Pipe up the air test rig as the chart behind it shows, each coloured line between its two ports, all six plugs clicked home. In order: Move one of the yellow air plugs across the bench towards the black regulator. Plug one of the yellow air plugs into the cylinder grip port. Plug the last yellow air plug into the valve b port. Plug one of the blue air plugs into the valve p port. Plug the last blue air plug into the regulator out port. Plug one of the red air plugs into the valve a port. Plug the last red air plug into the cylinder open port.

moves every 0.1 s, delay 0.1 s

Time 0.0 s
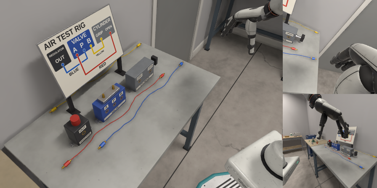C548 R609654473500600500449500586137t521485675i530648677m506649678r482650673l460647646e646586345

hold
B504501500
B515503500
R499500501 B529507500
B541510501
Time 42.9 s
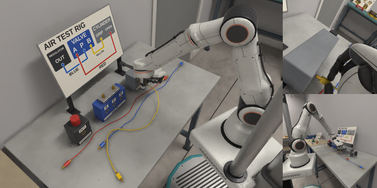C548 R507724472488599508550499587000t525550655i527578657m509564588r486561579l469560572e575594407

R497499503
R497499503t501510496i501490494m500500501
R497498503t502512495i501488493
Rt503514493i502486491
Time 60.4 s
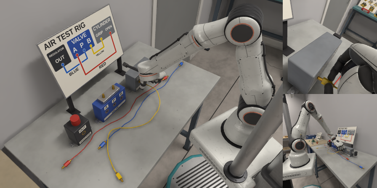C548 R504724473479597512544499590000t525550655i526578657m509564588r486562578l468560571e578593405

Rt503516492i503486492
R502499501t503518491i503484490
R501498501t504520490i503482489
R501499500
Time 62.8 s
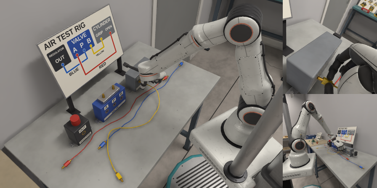C548 R505725474479597512544499590000t525551655i529579657m509564589r486562579l469560571e577593406

R501500498t504515492i501485491m500500499
R501500499t504511494i501489493m500500498r499501499l500501500
R500500500t503509496i500491495m500500499
R499499502r499500500l501500500
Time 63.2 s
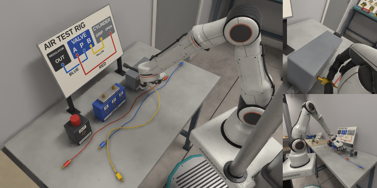C548 R504725473479597512544499590000t526550655i528578657m509564588r486562578l468560571e577593406

R499499502m500500501r500499500l501499501
R499499502t503511495i501490495
Rt504513493i502488493m500500501
R498498502t504515492i503487492
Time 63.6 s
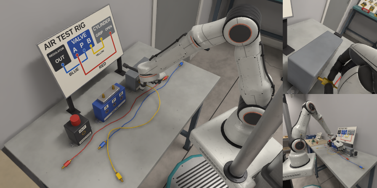C548 R504725473479597512544499590000t525550655i526578657m509564588r485561579l468559572e577593406

Rt504517491i503485491
Rt504519490i503483489
Rt505520490i504482489
Ri504482489
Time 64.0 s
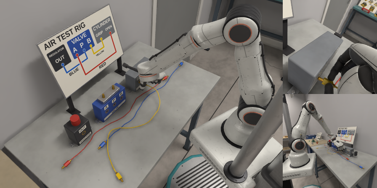C548 R504725473479597512544499590000t525550654i526578657m509564589r485561579l468559572e577593406

R498499502501499501500
hold
R498499502501499501500
R501500500500500500500
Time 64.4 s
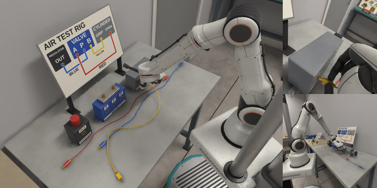C548 R504725473478597513543498590000t525550655i526578657m509564589r485561579l468559572e577593406

hold
hold
R500499501
hold
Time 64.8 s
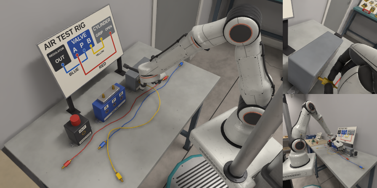C548 R504725473478597513543498590000t526550655i526578657m509564589r485561579l468559572e577593406

hold
R498499502
R496499504
R494499505
R492499506
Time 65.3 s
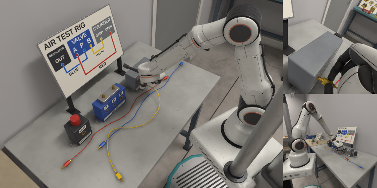C548 R504725474479597513543498590000t525550655i526578657m509564589r485561579l468559572e577593406

R490499507t503519490
R489498508
hold
R493498504
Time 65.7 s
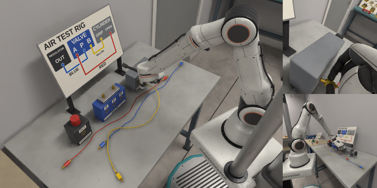C548 R503726475479597513543498590000t521551654i526579657m509564589r485561579l468559572e575594407

hold
hold
hold
R495498504
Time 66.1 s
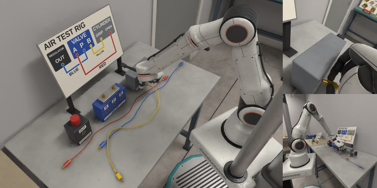C548 R502726475479597513543498590000t520551654i526578657m509564589r485561579l468559572e575594407

R494498505
hold
hold
hold
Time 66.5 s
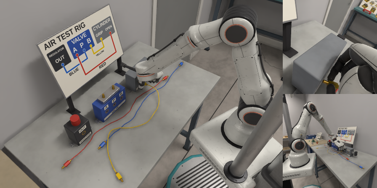C548 R501726476478597513543498590000t520551654i526578657m509564589r485561579l468559572e574594407

hold
R495498504
R494498505
hold
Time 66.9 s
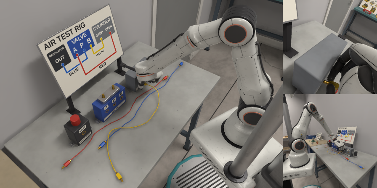C548 R501726476479597513543498590000t520551654i526578657m509564589r485561579l468559572e574595407

hold
hold
R494497504
R493497505
hold
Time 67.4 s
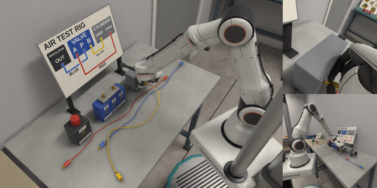C548 R500726476478597513543498590000t519551654i526578657m509564589r485561579l468559572e574595408

hold
hold
hold
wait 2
R502497498
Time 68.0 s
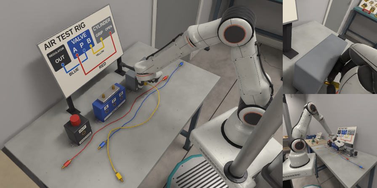C548 R500726477478597513544498590000t519551654i526578657m509564589r485561579l468559572e573595408

R512496491499501500500
R524498487497507498500
R531500486496514497500t504515492i503486491
R530502490495520497500
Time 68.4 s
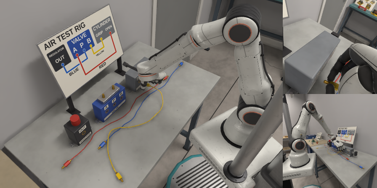C548 R507725473480597512550499586000t521550654i526578657m509564589r485561579l468559572e577593406

R526503494494525496500t505517492i504484490
R525504496493527495500t505519491i504482489
R525505497493526496500
R526505497493526496500
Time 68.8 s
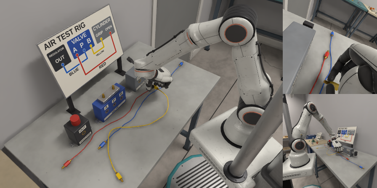C548 R519726470489599510578502562000t521550654i526578657m509564589r485561579l468559572e575594408

R525504496493526495500
R523505497493524496500
R521507498494522496500
R517513498496516497500
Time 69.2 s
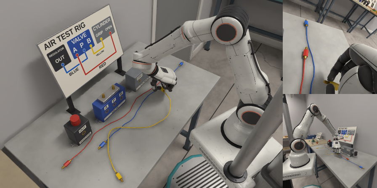C548 R529729468497600503596502529000t521550654i526578657m509564589r485561579l468559572e571597413

R511518499497510498500
R507516499498505499500
R503509500
R501503499
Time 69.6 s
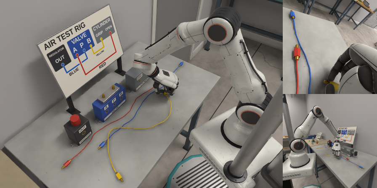C548 R533736468500600500599500516000t521550654i526578657m509564589r485561579l468559572e567601418

R501500499500500500500t504517491i504483489
Rt503513494i503487492m500500499l501500500
R501499500t502508496i502491494r500501499l500501499
Rt501506497i501493496
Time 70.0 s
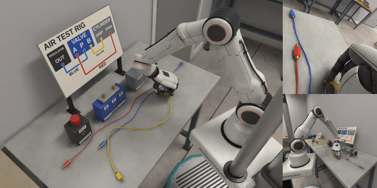C548 R533736468500600500599500515000t521550654i526578657m509564588r485561579l468559572e566602419

R505500498t501502499i500498499r500500499l500500501
R508501496501501500500t501500500i500501500m500500501r500499501
R506501497t500499500i500501500
R503500499t500498500i500502500l501500500
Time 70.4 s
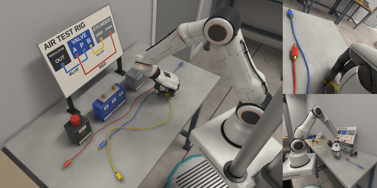C548 R535737467500600501599500515002t521549654i526579657m509564588r486561579l468560572e567601418

Rt500497500i500502500
Rt501495500i499507500m500499503r500499502l501499501
Rt501491501i498511500m500499508r500498506l501498505
Rt502494500i499509499m500499508r500498505l501497508
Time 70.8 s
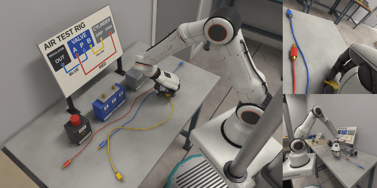C548 R535737467500600501599500515009t522545654i525585657m509563591r486560581l468559573e567601418

Rt502498500m500500509r500498509l501499505
Rm499499508
Rt501501500m499499507r500499507l501500502
Rm500500503r500500503
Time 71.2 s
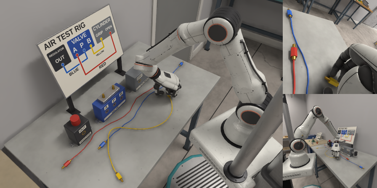C548 R535737467500600501599500515015t524541655i525592656m509562603r486558590l469557579e567601418

Rm500500502r500500502l500500502
Rl500500502
Rl500500502
R504499499
R508499498l501499501
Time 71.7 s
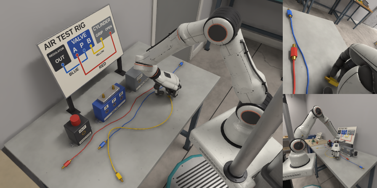C548 R535737467500600501599500515015t524541655i525592656m509562605r486558593l469557583e567601418

R508500495499496500500l501499501
R507502491499493500500l501499501
R505501491500495500500
R503499494l500500501
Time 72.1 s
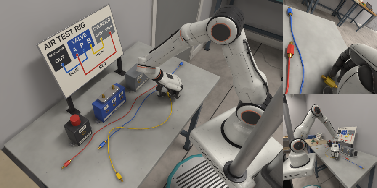C548 R538738464500600500598500521015t524541655i525592656m509562605r486557593l470556584e569600417

hold
hold
hold
R502500499500505500500t500505500i500495500
R503501500500509500500
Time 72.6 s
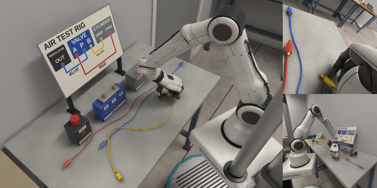C548 R538737463500600500598500522015t524541655i525592656m509562605r486557593l469556585e569599416

R502501500499506500500i500495500
Rt500502500i500495500
R501499500t500502500i500495500
Rt500502500i500495500
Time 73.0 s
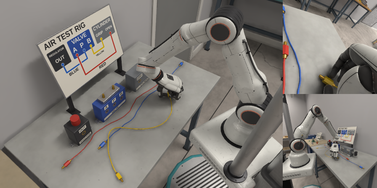C548 R538738463500600499599500513007t524546655i525586657m509562605r486557593l469556585e568600417

Rt500503500i501495500
Rt500504500i501494500
Rt501500500i500499499
Rt501506497i501493496m500500498r500500499l501500499
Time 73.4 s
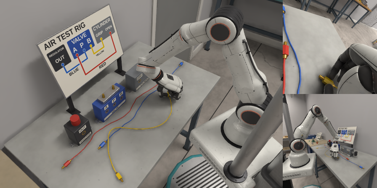C548 R538738463500600499599500513002t524549655i526582658m509562605r486557593l469556585e568600417

Rt501505497i501495496m500500496r500500496l501500497
Rt500504499i500496499m500500496l501501496
R501498500t500503499i500497499
R501495500m500500498r500501498
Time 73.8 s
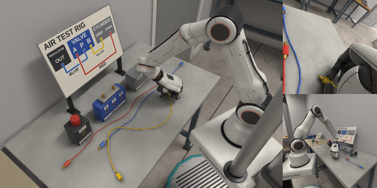C548 R538738463500600499599500513000t525550654i526580656m509562602r486557590l470556582e568600417

R501491500t501505498i501496498l500500499
R501486500
R501483500t501506498i501494498m500500499r500500499
R502482499
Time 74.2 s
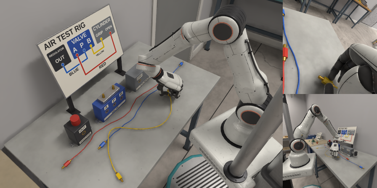C548 R538734463500600499599500513000t525550654i526580656m509562600r486558588l470557580e570599416

R501488500t501507497i501493497m500500498r500500499l500500499
R501496500t500509496i501492496r500500498
hold
hold
